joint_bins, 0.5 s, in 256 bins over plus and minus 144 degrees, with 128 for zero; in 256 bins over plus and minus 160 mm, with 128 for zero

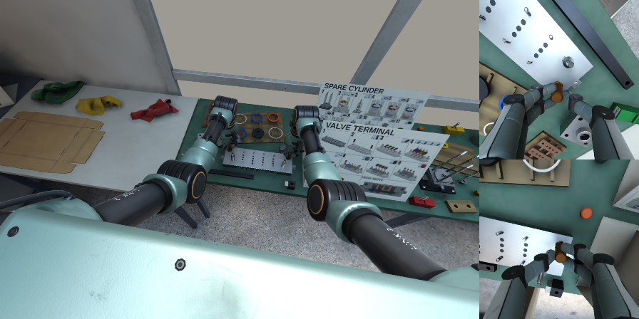R joints 39 -11 45 -9 -85 81, 600 -129 71, 0 0 -100, 29 -96 0, 6, tips 0 -13 145, 12 11 145, -12 11 145. L joints 37 -10 49 -9 -86 -40, 596 142 72, 0 1 -100, -68 73 0, 6, tips 0 11 146, 12 -12 146, -12 -11 146. Torso joints 893. Base. Camera 120 12 788, 50 8 -86, 17 -99 0

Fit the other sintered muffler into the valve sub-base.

129 128 127 128 128 181 0 128 128 128 128 128 129 128 128 128 129 128 127 128 128 74 0 128 128 128 128 128 128 128 128 128 128 128 128 128
